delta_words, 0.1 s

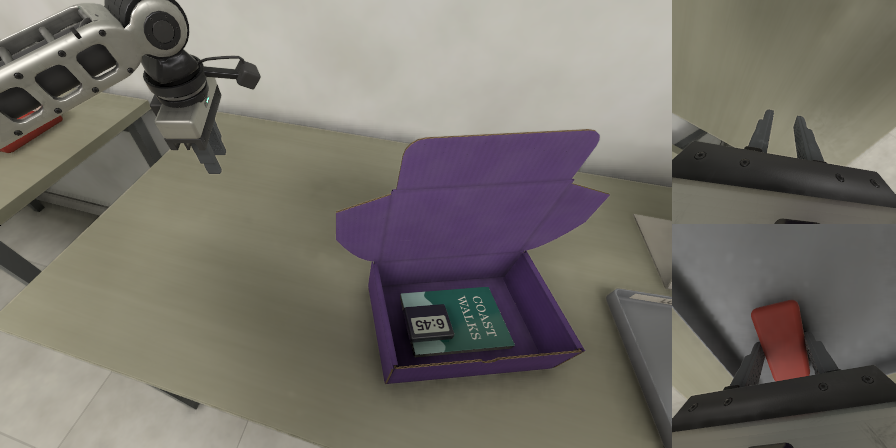R 658 497 71, 0 100 0, 38 0 92, 54. L -194 314 406, 0 99 17, 0 17 -99, 30. Base. Head 0 50. Camera 515, 0 76 65, 100 0 0

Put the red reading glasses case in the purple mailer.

R left 8 up 19 away 3 ccw 1 close 11 B500500500
